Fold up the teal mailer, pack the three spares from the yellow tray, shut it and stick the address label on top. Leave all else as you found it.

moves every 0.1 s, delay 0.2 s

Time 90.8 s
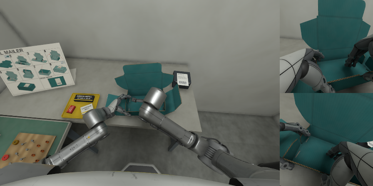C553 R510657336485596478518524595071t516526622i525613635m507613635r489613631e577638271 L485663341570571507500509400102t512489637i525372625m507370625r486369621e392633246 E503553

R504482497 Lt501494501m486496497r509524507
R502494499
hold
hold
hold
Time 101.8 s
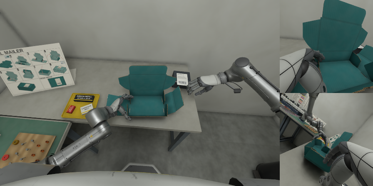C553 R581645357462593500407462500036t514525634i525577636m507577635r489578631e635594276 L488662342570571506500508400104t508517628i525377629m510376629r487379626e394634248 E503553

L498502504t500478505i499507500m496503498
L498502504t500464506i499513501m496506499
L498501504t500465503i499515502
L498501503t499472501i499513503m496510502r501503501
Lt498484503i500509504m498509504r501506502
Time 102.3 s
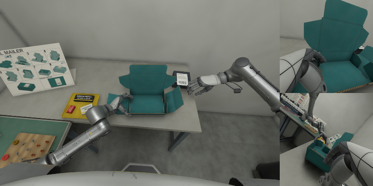C553 R581645357462593500407462500036t514525634i525577636m507577635r489578631e635594276 L487662344571571505500507400091t511496633i524392633m510385631r487380628e393634250 E503553

Lt495531498i501492501m499498503
Lt494538495r500508503
Lt495535492i500487498r500507503
Lt499509497i500493499r500502501
L499499499t500497501r500499500
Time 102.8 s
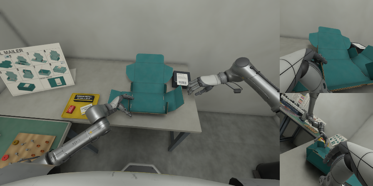C553 R581645357462593500407462500036t514525634i525577636m507577635r489578631e635594275 L487662345571571504500506400104t509511633i525392636m506388635r489387631e392633251 E503553

L498499498t501493502r500498499
hold
L499499499t500498501
hold
hold
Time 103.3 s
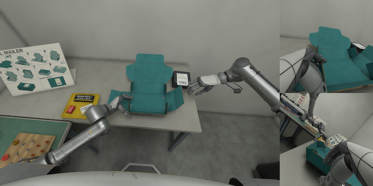C554 R581645357462593500407462500036t514525634i525577636m507577635r489578631e635594275 L487662344571570504500506400104t509511632i525388635m506387635r488386631e392633251 E503553

Rt499496500i500504500m500503500r500504500 Lt500501500i500497499m500498500r500499499
L499499499t499506497i500494497m500495498r500495497
Rm500503500r500503500 Lt499508495i500488494m500492495r500492495
Lt499510494i500489493m500490493r500490494
Lt499511495i500488493m500489493r500491494
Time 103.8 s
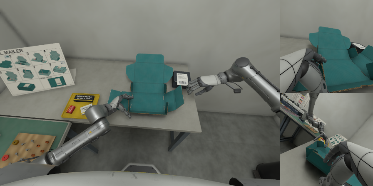C554 R581645357462593500407462500042t514521634i525580636m507580635r489581631e635594275 L487662344571570504500506400104t508515631i525386634m506384634r488383629e392633251 E503553

L500499499i500490493r500492495
Li500495496
Lt500501499m500499499r500498499
L499498500
L498497500
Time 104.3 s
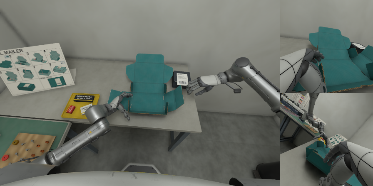C554 R581645357462593500407462500044t514521634i525581636m507581635r489581631e635594275 L487662344571570504500506400104t507527625i525371625m506371626r488371621e392633251 E503553

R496497497500503499500 L498496500
R490493494500509499500 L498494500
R484490490500515499500 L498488500e494495508
R479488486500520498500 L499480501
R475486484500524498500 L502473504499501502500
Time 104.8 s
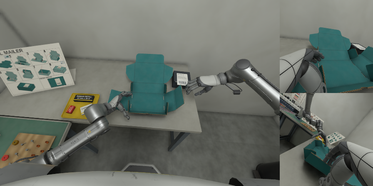C554 R578643355464593503407463509044t514521634i525581636m507581635r489581631e637594272 L486660345571570504500506400104t507526626i525372625m506371625r488371621e391632251 E503553

R474485484500525499500 L506468508495503506500
R473486485501525500500 L509474510491505510500
R471488485501523500500 L510486511488507514500
R469490484502522501500e485541473 L510495511487507516500
R466494484503524501500 L510497511486508517500
